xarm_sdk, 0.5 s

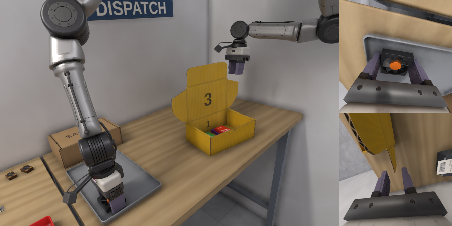R 256 -95 1100, -13 8 -99, 79 61 -6, 30. L -288 324 867, 4 -3 -100, 65 76 0, 69. Base. Camera -725 72 1321, 91 14 -39, 12 -99 -6
right.set_servo_cartesian([256.3, -95.4, 1100.1, -176.8, -8.2, 127.2])
right.set_gripper_position(272)
left.set_servo_cartesian([-287.7, 324.1, 866.9, -180.0, 3.0, 139.2])
left.set_gripper_position(625)
base.move(0.0, 0.0, 0.0)

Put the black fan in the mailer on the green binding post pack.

right.set_servo_cartesian([256.2, -95.5, 1100.4, -176.8, -8.2, 127.2])
left.set_servo_cartesian([-288.1, 324.3, 865.9, -180.0, 3.0, 139.2])
left.set_gripper_position(562)
base.move(-0.2, 0.1, 0.0)
